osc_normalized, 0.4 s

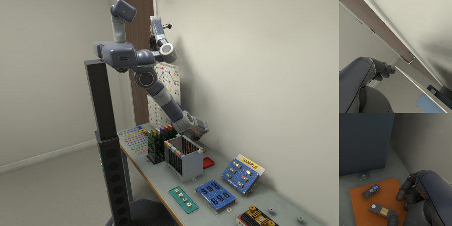R 451 13 32, -32 25 -91, 60 80 1, 14, tips 17 27 107, 18 68 108, 6 43 74, -10 40 66, -21 39 59. L 392 382 645, 0 0 -100, -25 -97 0, 96, tips 15 12 123, 21 -106 124, 4 -106 125, -13 -107 122, -28 -104 102. Base. Camera -238 -1166 846, 38 84 -39, 90 -43 -5

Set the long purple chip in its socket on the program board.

[-0.014, -0.008, -0.113, 0.000, 0.000, 0.000, 0.70, 0.000, 0.000, 0.000, 0.000, 0.000, 0.000, 0.000, 0.000, 0.000, 0.000, 0.000, 0.000, 0.000, 0.000, 0.000, -0.002, 0.003, -0.003, 0.000, 0.000, 0.000, -1.00, 0.000, 0.000, 0.000, 0.000, 0.000, 0.000, 0.000, 0.000, 0.000, 0.000, 0.000, 0.000, 0.000, 0.000, 0.000, 0.000, 0.000, 0.000]
